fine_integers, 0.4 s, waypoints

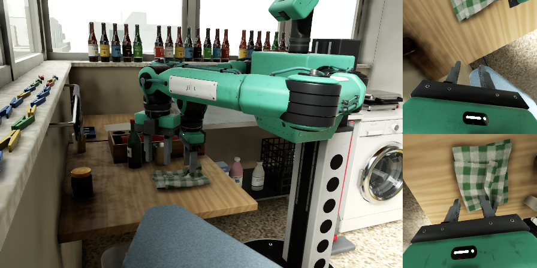R 483 54 70, 0 -3 -100, -5 -100 3, 46. L 620 166 151, 0 0 -100, -73 68 0, 43. Camera 827 925 450, -38 -88 -28, -92 39 3
48315,5419,6957,31083,-783,23,4632,61953,16631,15093,12516,-28789,19,4315

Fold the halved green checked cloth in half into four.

50312,6671,2331,30858,-779,37,4632,61943,16602,15119,12517,-28789,23,4315
